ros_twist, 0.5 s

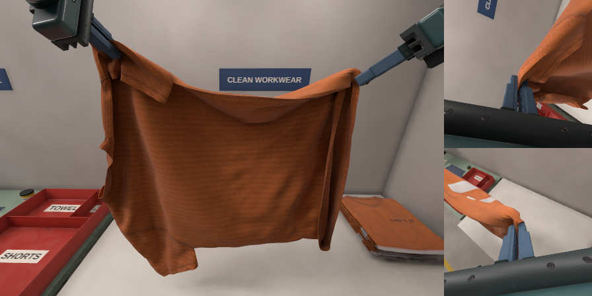R 546 -254 1450, 51 56 -65, 74 -67 0, 4. L 542 241 1502, 83 -15 -54, -55 -6 -83, 4. Base. Head 3 22. Camera 122 5 1466, 93 5 -37, 5 -100 0

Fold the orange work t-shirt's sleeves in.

right_twist: {linear: {x: 0.000, y: 0.000, z: 0.000}, angular: {x: 0.00, y: 0.00, z: 0.00}}
right_gripper: {position: 0.003}
left_twist: {linear: {x: 0.000, y: 0.000, z: 0.000}, angular: {x: 0.00, y: 0.00, z: 0.00}}
left_gripper: {position: 0.003}
cmd_vel: {linear: {x: 0.000, y: 0.000}, angular: {z: 0.000}}
head: {pan: 0.00, tilt: 0.00}
